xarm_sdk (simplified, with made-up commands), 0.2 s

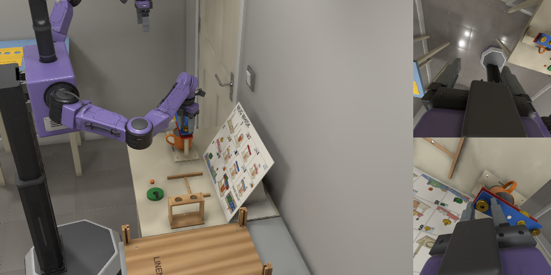R 542 -202 168, 0 0 -100, -58 81 0, 39. L 499 309 433, 0 0 -100, 0 -100 0, 94. Base. Camera 35 -1701 1227, 30 76 -57, 93 -35 3
right.set_servo_cartesian([542.2, -201.6, 167.8, -180.0, 0.0, -144.5])
right.set_gripper_position(353)
left.set_servo_cartesian([499.4, 309.1, 433.1, 180.0, 0.0, 0.0])
left.set_gripper_position(850)
base.move(0.0, 0.0, 0.0)

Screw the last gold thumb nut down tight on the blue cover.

right.set_servo_cartesian([542.5, -201.5, 167.7, -180.1, -0.1, -137.1])
left.set_servo_cartesian([499.3, 309.1, 433.1, 180.0, 0.0, 0.0])
